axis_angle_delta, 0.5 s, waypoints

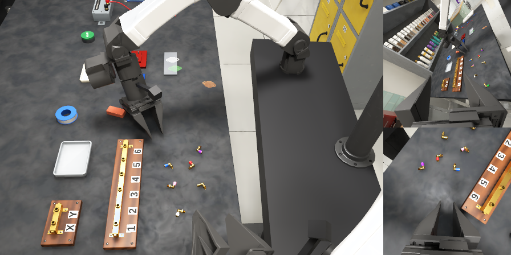R 421 -59 23, -30 33 -90, 83 56 -6, 28. L 276 268 215, 60 -77 -21, -66 -33 -68, 75. Camera 304 514 696, 3 -66 -75, -100 -6 1

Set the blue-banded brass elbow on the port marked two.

right position: -2.3 8.0 -0.8; rotation: -0.29 -0.51 0.81 15.0
left position: 0.0 0.0 0.0
